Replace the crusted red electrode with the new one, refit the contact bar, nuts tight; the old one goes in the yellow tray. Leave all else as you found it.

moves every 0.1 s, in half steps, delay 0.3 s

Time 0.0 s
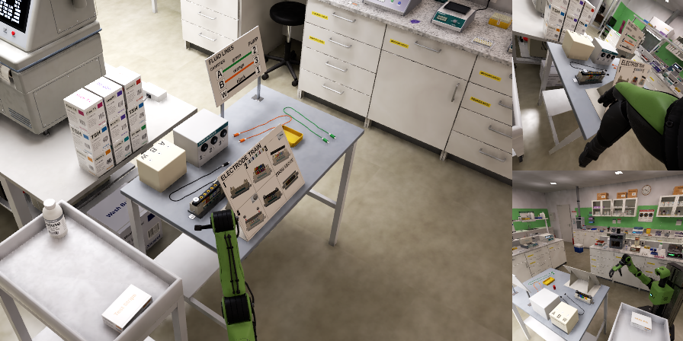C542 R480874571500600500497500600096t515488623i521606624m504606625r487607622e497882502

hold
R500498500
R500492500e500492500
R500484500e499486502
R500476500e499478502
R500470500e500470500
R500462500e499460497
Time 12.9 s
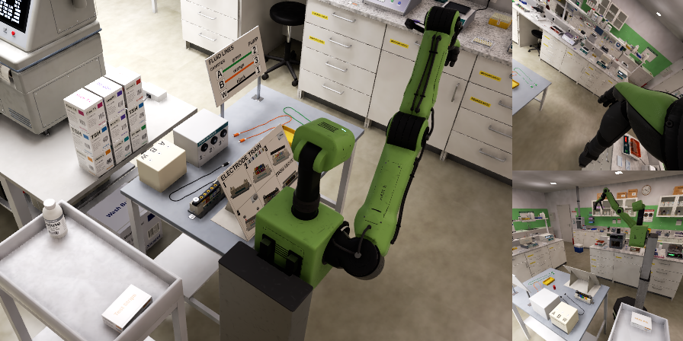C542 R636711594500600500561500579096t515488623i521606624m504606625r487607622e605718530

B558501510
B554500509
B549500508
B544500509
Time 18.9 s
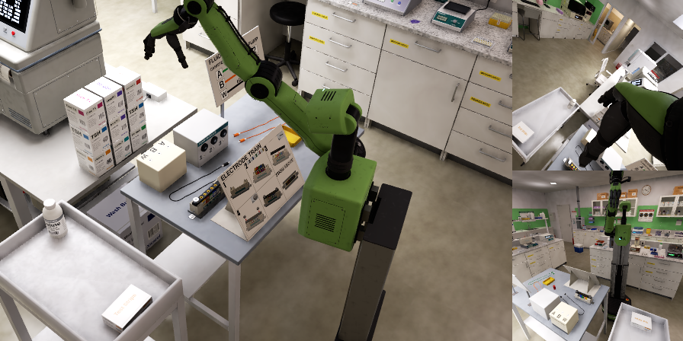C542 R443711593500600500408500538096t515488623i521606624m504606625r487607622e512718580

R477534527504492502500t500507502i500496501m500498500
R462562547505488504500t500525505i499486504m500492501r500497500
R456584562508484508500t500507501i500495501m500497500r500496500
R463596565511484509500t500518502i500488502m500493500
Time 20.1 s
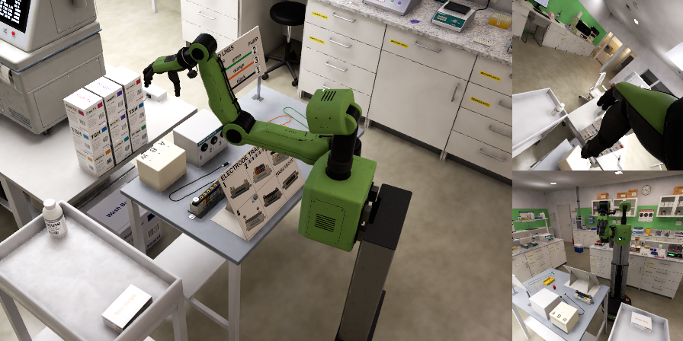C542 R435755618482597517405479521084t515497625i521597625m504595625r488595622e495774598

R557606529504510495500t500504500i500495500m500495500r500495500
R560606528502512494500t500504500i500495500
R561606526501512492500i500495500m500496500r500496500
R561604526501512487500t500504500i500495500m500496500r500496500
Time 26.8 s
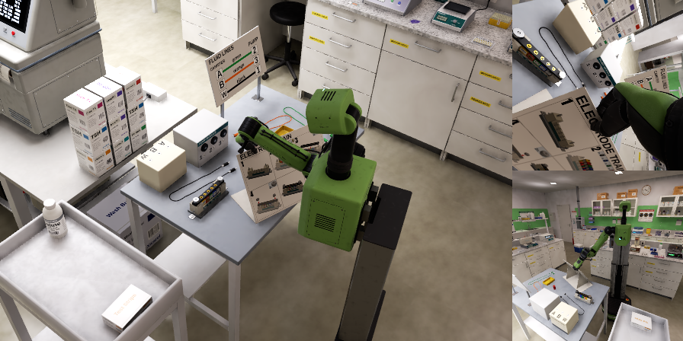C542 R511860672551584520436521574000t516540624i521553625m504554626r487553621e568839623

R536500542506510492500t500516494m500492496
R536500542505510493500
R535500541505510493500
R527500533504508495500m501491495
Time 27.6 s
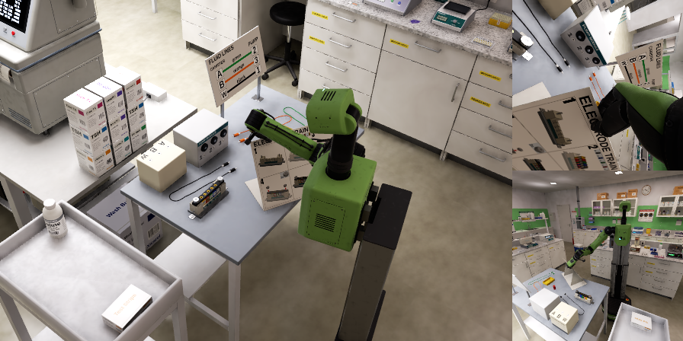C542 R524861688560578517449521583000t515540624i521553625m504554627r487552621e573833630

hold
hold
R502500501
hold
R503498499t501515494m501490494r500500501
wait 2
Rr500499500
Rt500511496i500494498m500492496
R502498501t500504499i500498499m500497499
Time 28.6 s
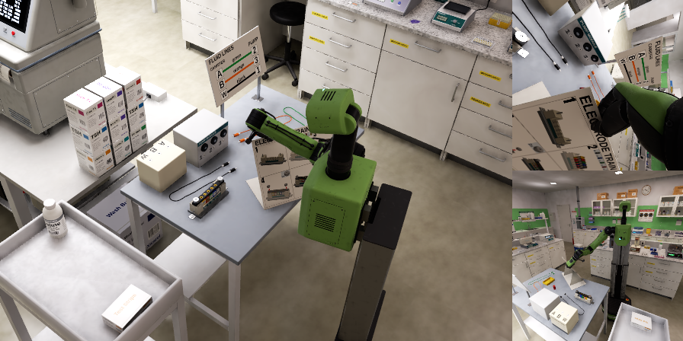C542 R525860689561578517449521584000t515540624i521553625m504554626r487552622e573832631

Rt500499500i500501500m500501500r500501500
Rt500498500i500502500m501502500r500503500
R503496499t500497500i500503500m500503500r500504500
R501486498501500498500t500496500i500504500m500504500r500505500
R500474500t500488500i500512500m500512499r500513500
R498460499503498497500t500481500i500519500m500517498r500517500
R499454497t500482500i500519500m500517499r500520500
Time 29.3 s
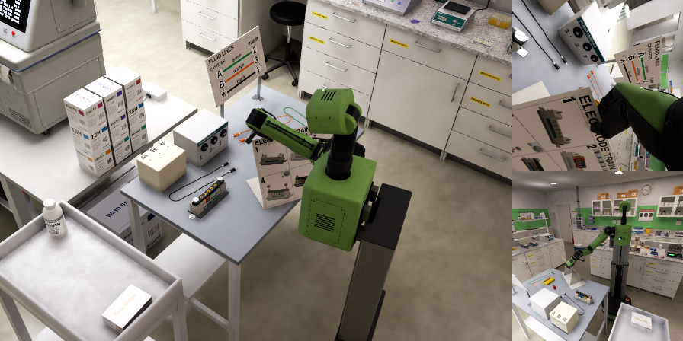C542 R525859689561577517449521584006t515536624i521557625m504558627r487555622e573832631

R501458498502500496500i500513500r500513500
R500468500i500505500
R500482500i499500500
Ri500499500
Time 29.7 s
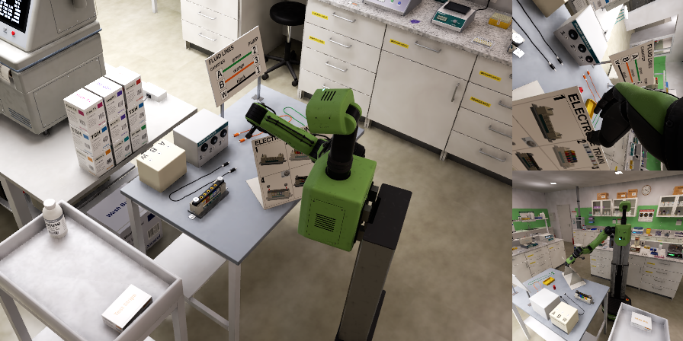C542 R525851689562576519449520583042t515519624i521576625m504576626r487574622e573830633

hold
hold
hold
hold
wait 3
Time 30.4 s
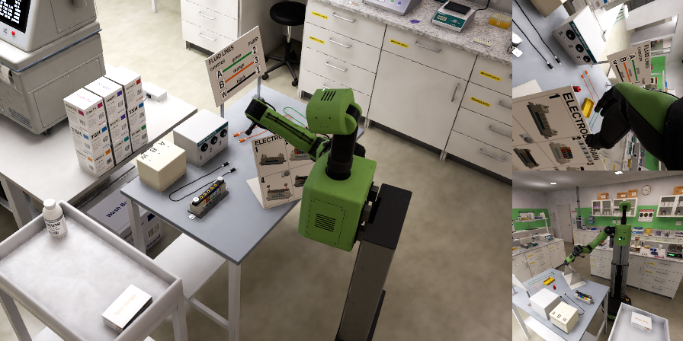C542 R525848689563575519449521584047t515516624i521578625m504578626r487578622e572828634

Rt500497501i499504501m500495498r500499500
Rt500489501i498513501m500479487r501485494
Rt500480501i495522500m501471471r502467476
Rt500477498i495522497m502473458r502465457
Rt500483498i496514497m502487464r502479454
Rm501495482r501495473
Rm501498493r501499490
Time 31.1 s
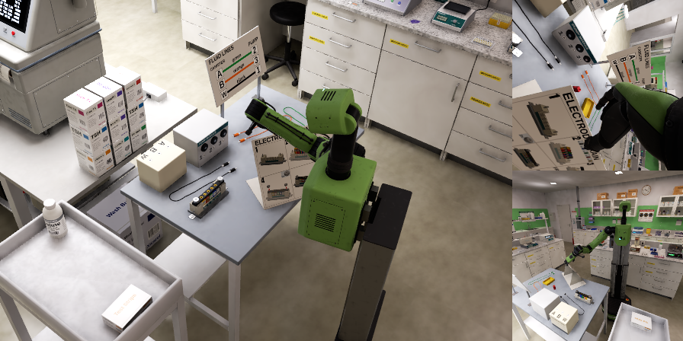C542 R525848689563575519449521584054t515505626i519592627m504557612r488561614e572828634

Rm500500496r500500495
R498498499501500503500t500502501i500498501
R492490494508502512500
R481482488516506524500t500508501i500497501
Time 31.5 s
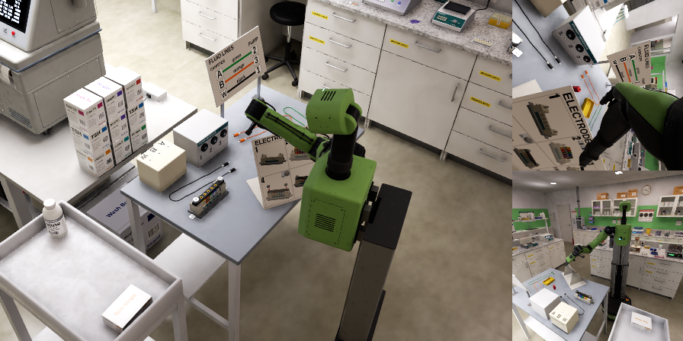C542 R525848689563575519449521584071t515488623i515605624m506543577r490540570e572828634

R468476479522508540500t500506501i500493501
R453474473526508557500t500510501i500489501
R441488466520506565500t500509500i500487500
R433508462510504568500i500489500
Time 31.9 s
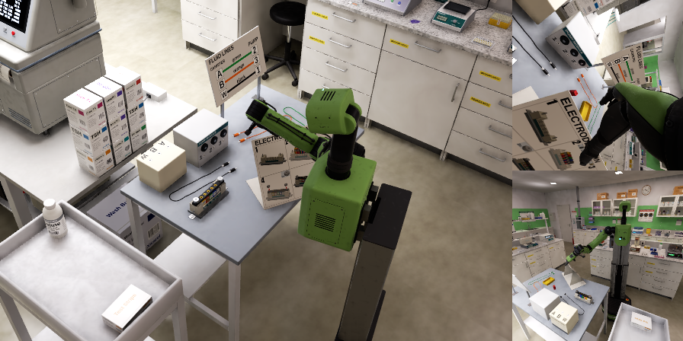C542 R522845688553581524450507586066t515492624i515602625m506544574r490540566e575829634

R429542467496502559500i500489500
R430572470485502546500t500503498i500490500
R439592476479500528500t500510500i500496500
R447600481479500513500t500512500i500495500
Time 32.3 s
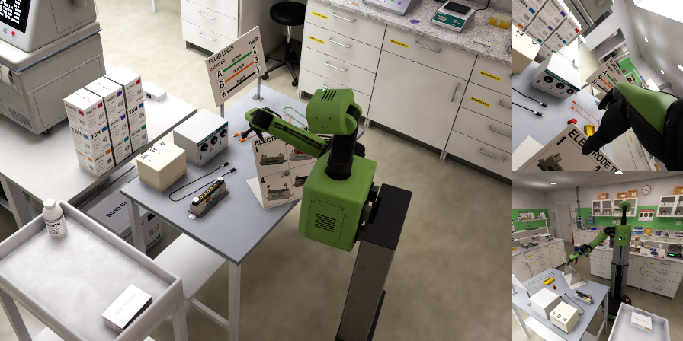C542 R507845681511594533459474587047t515504625i515587626m506544574r490540566e581833630

R456604485480498502500t500512500i500495500
R460608487480496496500t501510499i501486498m500499499r500500499
R462608488481496494500t501500500i500498500m500499500r500501500
R464602487483494493500t500506499i500493499r500500499
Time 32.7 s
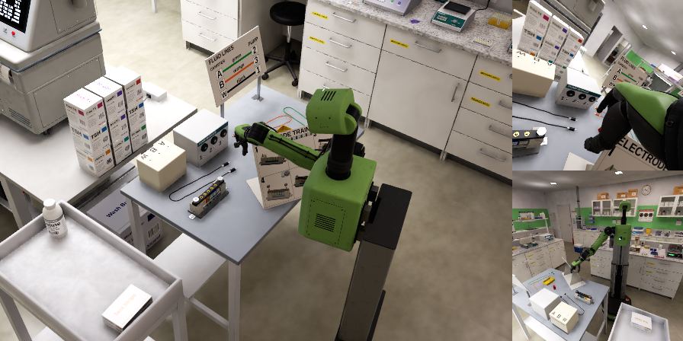C542 R495863676494598519463480591036t515511625i515580626m506544574r490540566e576840622

R472580490487494494500t499499501i499505501m500500501r500500501
R481556494491496496500t499500500
R491530496
hold
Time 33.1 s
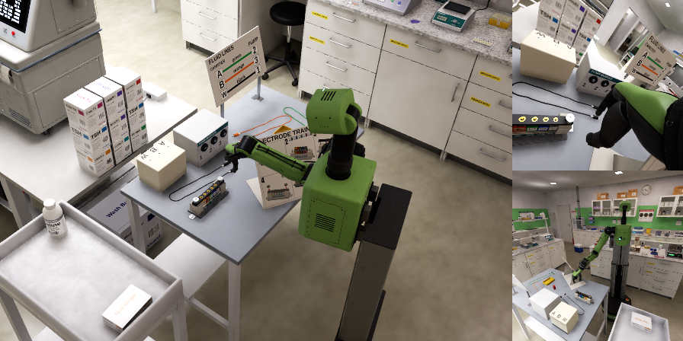C542 R486889672499600503459497591022t515520624i515571625m506543574r490540565e562845614

hold
hold
hold
hold
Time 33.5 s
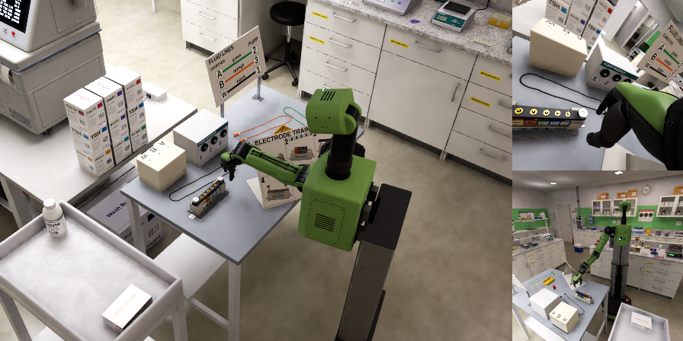C542 R484894671500600500458500591026t515518624i515575626m506543574r490540566e560845613

hold
R501520503501496498500
R499538506501492498500
R498546506500494500500
R498540504499496502500
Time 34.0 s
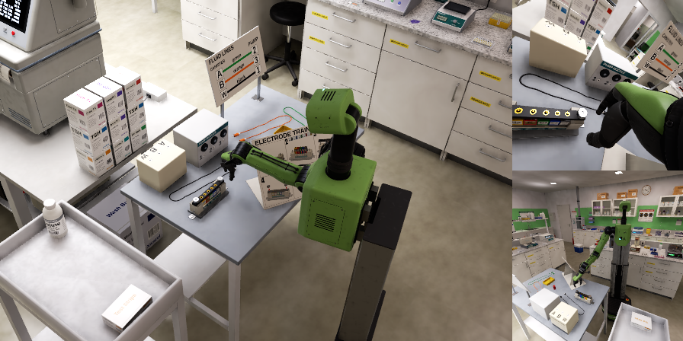C542 R484894672500600500458500591026t515518624i515575626m506543574r490540566e560845613

R500524500
hold
hold
hold
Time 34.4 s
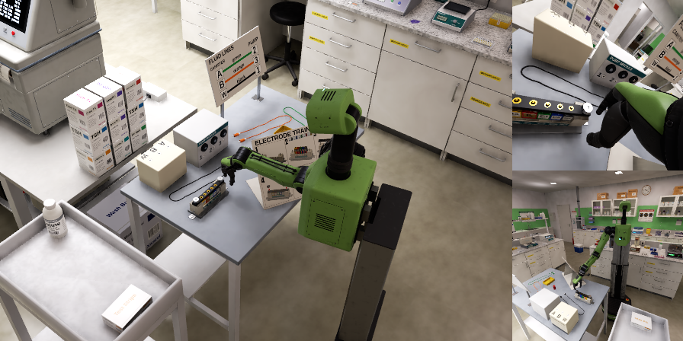C542 R484903673500600500454500589026t515518624i515575626m506543574r490540566e558845612

hold
hold
hold
hold
R489500495500496500500
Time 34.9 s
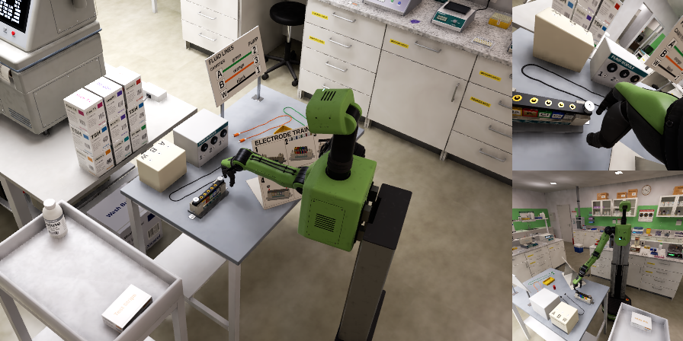C542 R484904672500600500454500589026t515518624i515575626m506543574r490540566e558845612

R477500492500492500500
R469498491500492500500
R467500490500490500500
R466498479500490500500
R476500466500490500500i502495499
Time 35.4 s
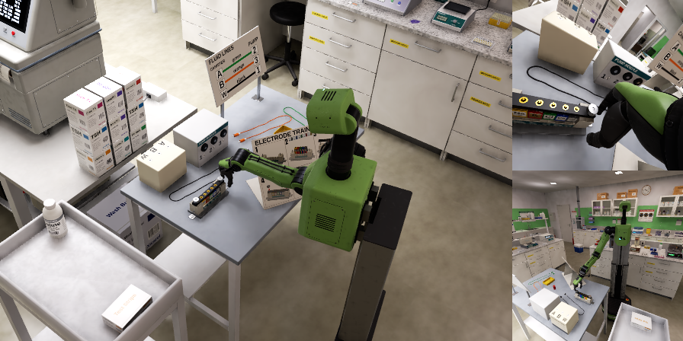C542 R482904672500600500451500587026t515518624i514575626m506543574r490540566e557845611

R495500461500492500500i502492499
R517500466i502490499
R534500482500504500500i501491499
R539502501500508500500i500493499
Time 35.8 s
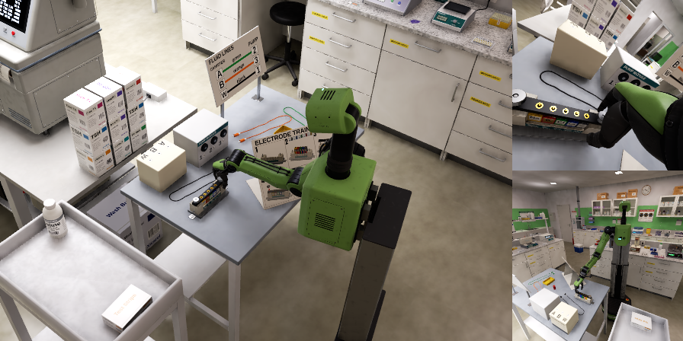C542 R476904667500600500444500583029t515518624i515580625m506543574r490540566e554846609

R531502520500510500500i499500500
R516502529500512500500i499503501
R496502529
R479500524i499505501
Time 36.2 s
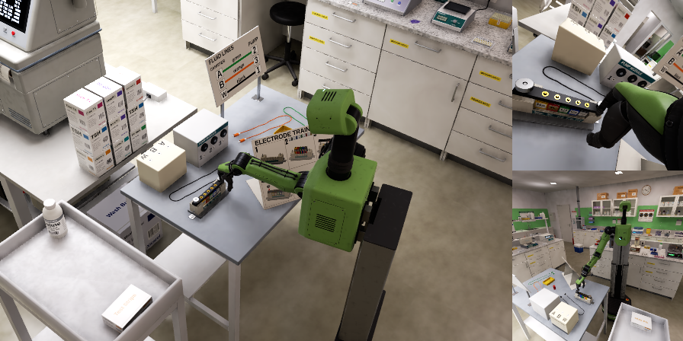C542 R483904665500600500447500585024t515518624i516570624m506543574r490540566e559848608

R468498512500496500500i500504500
R462498497500492500500i500505500
R463498480500488500500i501504500
R472498464500488500500
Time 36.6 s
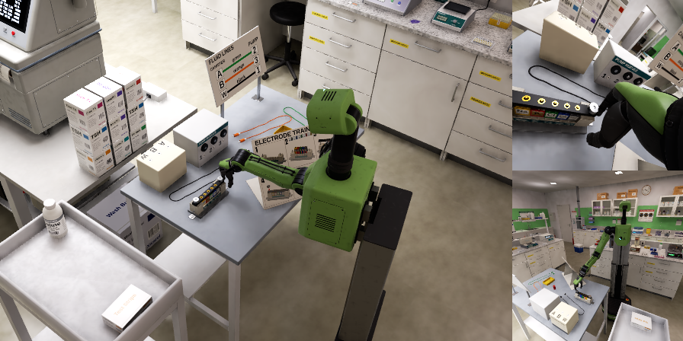C542 R482904671500600500450500587025t515518624i514574625m506543574r490540566e556845611

R493498460500492500500i503494500
R519500467i502492500
R534500486500504500500i501493500
R537502505499508502500
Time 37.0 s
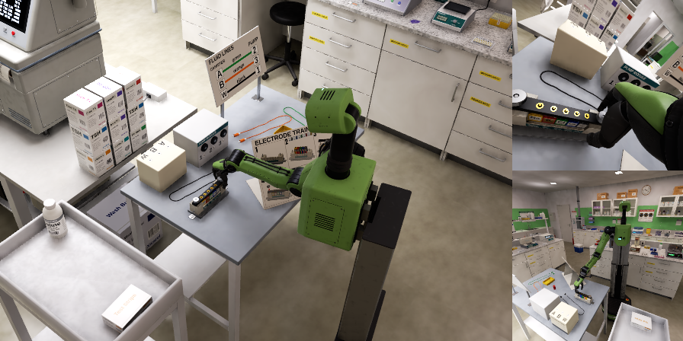C542 R476904667500600500445500583029t515518624i514581625m506543574r490540566e553845610

R528502521500510500500
R517502531500510500500i498501500
R496502533500508500500i498504501
R480500526498502499500i498505501
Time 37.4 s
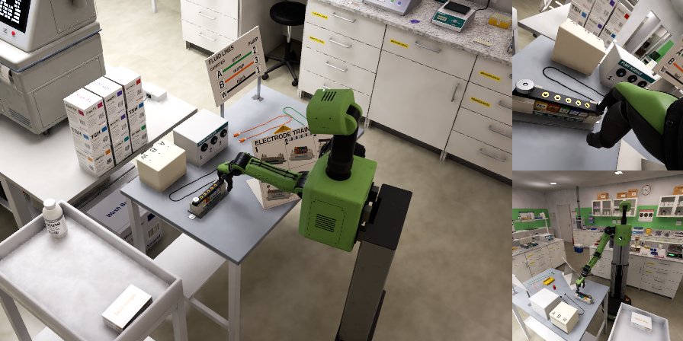C542 R482903665500600500447500585024t515518624i517571625m506543574r490540566e559848608

R467498512500496500500i499508501
R460498496500490500500i500507500
R467500481500488500500i501505500
R476498466500490500500
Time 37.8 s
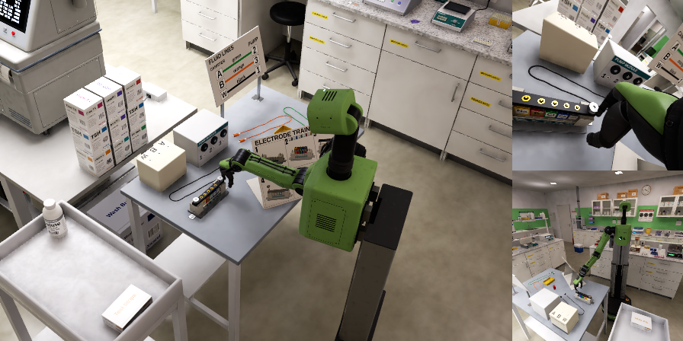C542 R481904671500600500450500587025t515518624i514573626m506543574r490540566e556845611

R497498462500494500500i502495500
R518500469i501492500
R534500486500504500500i500492499
R540502504500508500500i500492499
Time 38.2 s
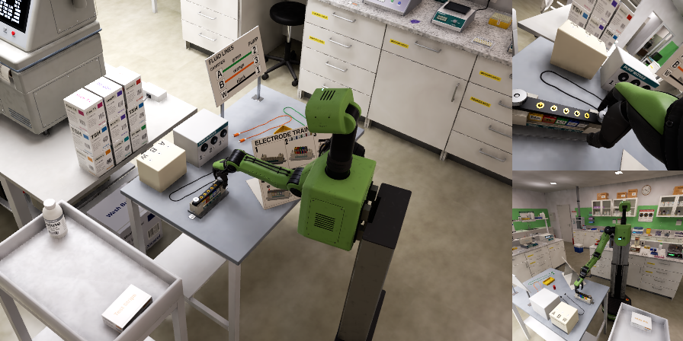C542 R476903667500600500445500583030t515518624i514583626m506543574r490540566e553845610

R534504523500512500500i498494499
R518502534500512500500
R496502533i498503501
R478500525i499503500
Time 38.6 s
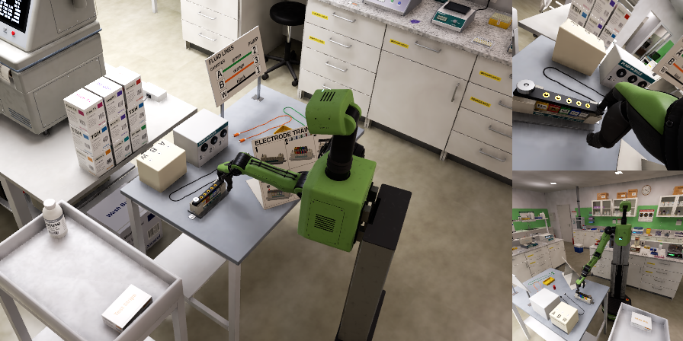C542 R482903665500600500447499585024t515518624i516571625m506543574r490540566e559848608

R468498508500496500500i500504500
R464496493500490500500i500505500
R463494475500488500500i501503501
R475498461500488500500
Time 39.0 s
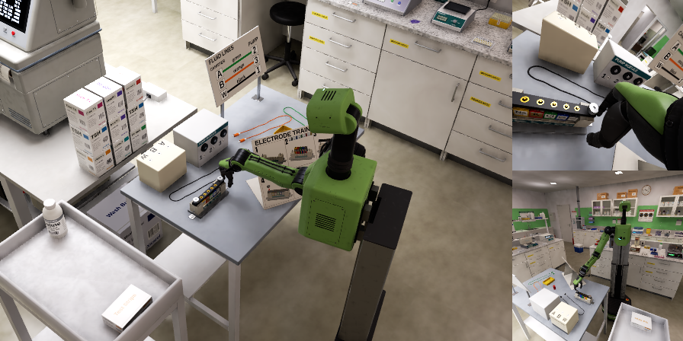C542 R481904672500600500451500587025t515518624i514574625m506543574r490540566e556845611

R498500460i503493500
R522500470i502490500
R535500489500504500500i501493499
R538502508500510500500i500496500
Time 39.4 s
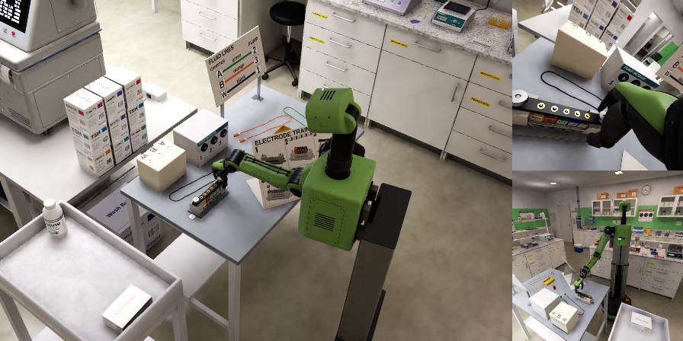C542 R476903666500600500444500583028t515518624i515580626m506543574r490540566e554846609

R527502523500512500500
R512500532500510500500i499501500
R505500535500510500500i499504500
R504500532500508500500
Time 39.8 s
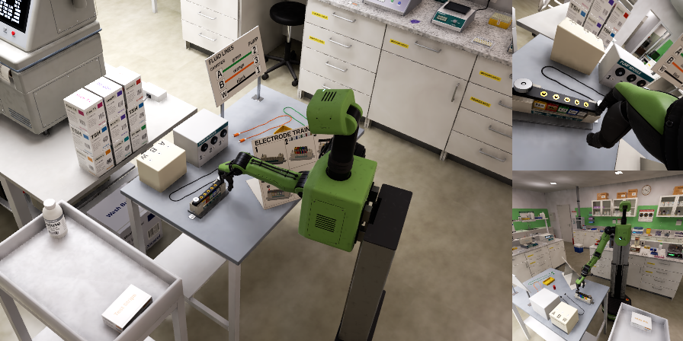C542 R483903666500600500448500585024t515518624i516571625m506543574r490540566e560848608

R503500519i499503500
R502500505500502500500
hold
hold
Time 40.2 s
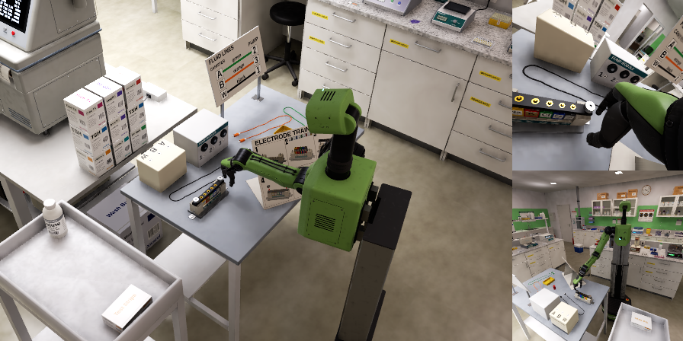C542 R484904673500600500454500589025t515518624i515574625m506543574r490540566e559845612

hold
hold
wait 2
R498500499
hold
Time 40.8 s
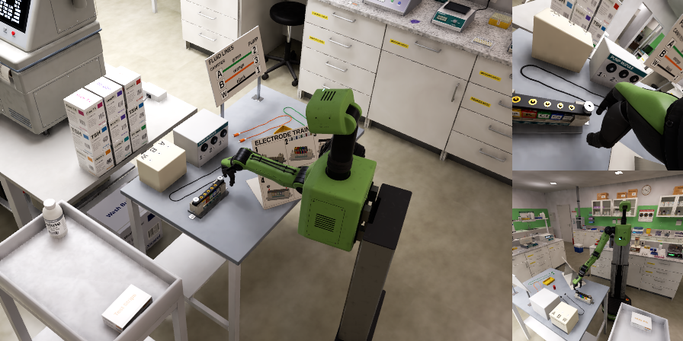C542 R484903673500600500454500589026t515518624i515575625m506543574r490540566e558845612

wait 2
R489500495500496500500
R478500490500492500500
R470500489500490500500
R465500489500490500500
R466498479500490500500
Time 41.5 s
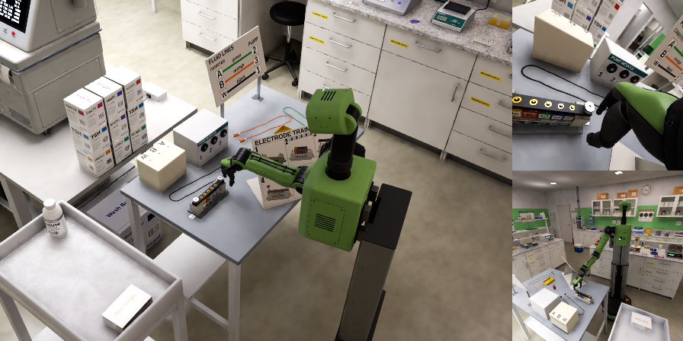C542 R483903672500600500452500588026t515518624i515575625m506543574r490540566e556845611

R476500466500490500500i502495500
R497500462500492500500i502492500
R519500467i502491500
R534500486500504500500i501494500
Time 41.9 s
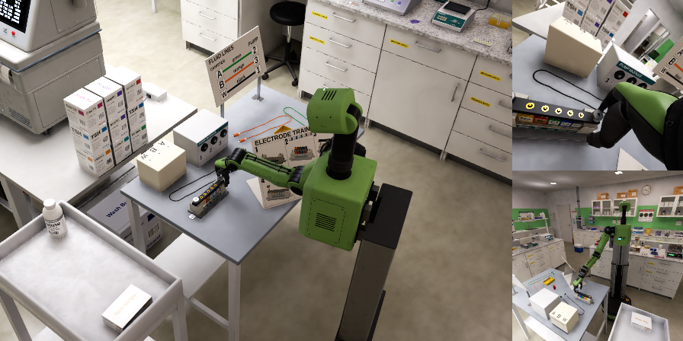C542 R477903670500600500447500585029t515518624i513581625m506543574r490540566e553844611

R537500505500510500500i500498500
R528502521500512500500i499502500
R513502530500510500500i499504500
R494502530i499506500
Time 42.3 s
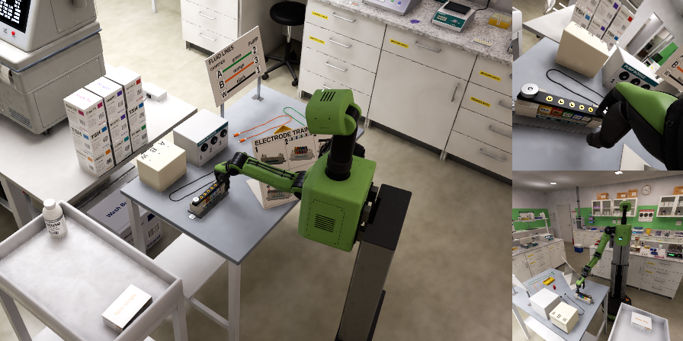C542 R481903664500600500446500584024t515518624i516572625m506543574r490540566e559848608

R478500525
R464500513500496500500i499509501
R458500497500490500500i499508501
R460498476500488500500i501505500
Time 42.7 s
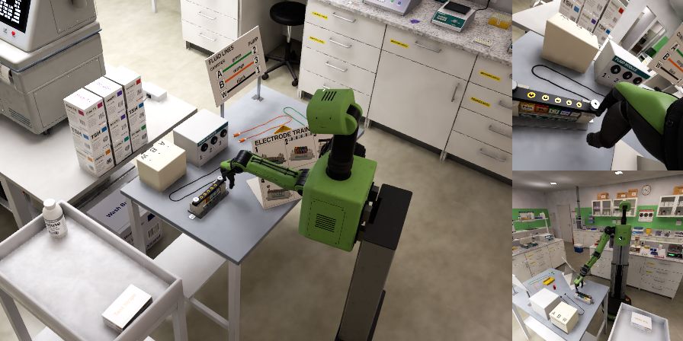C542 R483903669500600500451500587023t515518624i515569625m506543574r490540566e559846610

R476498464500490500500i502499500
R501498463i502495500
R521500472i501494500
R534500491500504500500i500494500
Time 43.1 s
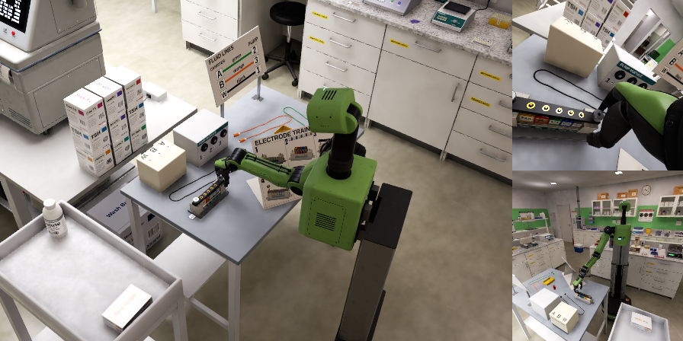C542 R477903670500600500447500585030t515518624i513583625m506543574r490540566e553845610

R535502509500508500500i500495500
R528502525500512500500i498497500
R515502535500512500500i498502500
R494502534i498505500
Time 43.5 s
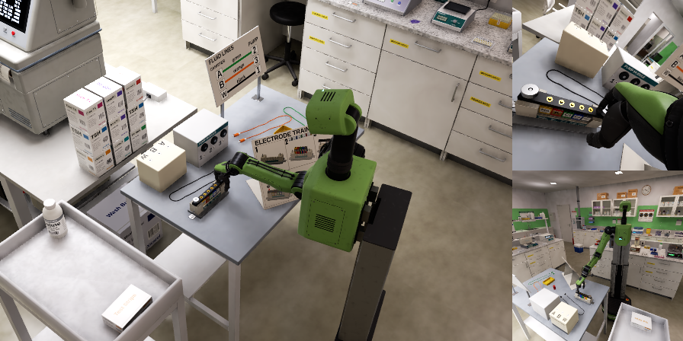C542 R480903664500600500446500584025t515518624i517574625m506543574r490540566e559848608

R475502526498500499500i498507500
R463500510500494500500i499509501
R459498493500490500500i500509501
R462496473500488500500
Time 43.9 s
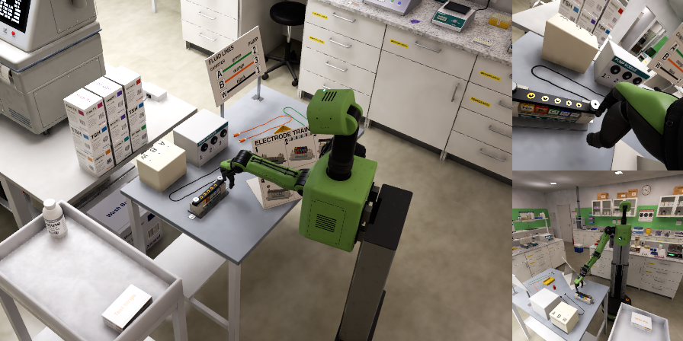C542 R483903670500600500451500587022t515518624i515568625m506543574r490540566e559846610

R477498462500490500500
R502500464i502494500
R525500474i501492500
R537500496500506500500i501493499
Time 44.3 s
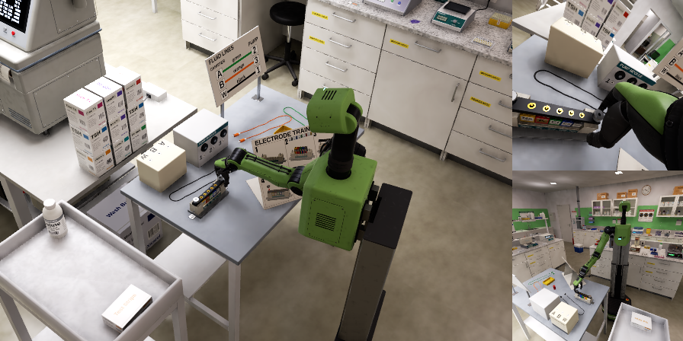C542 R477903670500600500447500585030t515518624i513583625m506543574r490540566e553845610

R536500513500510500500
R525502528500512500500i499499500
R508502536500510500500i498503501
R488502532i498505501
